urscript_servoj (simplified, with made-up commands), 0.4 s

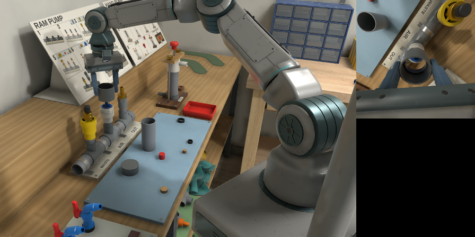R joints 13 60 55 65 -47 76 -129, 693 133 999, 0 -1 -100, 25 97 -1, 55. Torso joints 564. Base. Camera -204 589 1433, 67 -57 -48, -64 -77 4
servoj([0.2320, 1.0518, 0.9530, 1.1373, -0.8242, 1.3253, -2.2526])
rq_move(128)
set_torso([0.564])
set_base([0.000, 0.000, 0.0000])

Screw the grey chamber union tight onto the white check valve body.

servoj([0.2438, 1.0985, 0.9653, 1.1610, -0.8710, 1.2850, -2.2760])
rq_move(151)
set_base([0.000, 0.000, -0.0002])
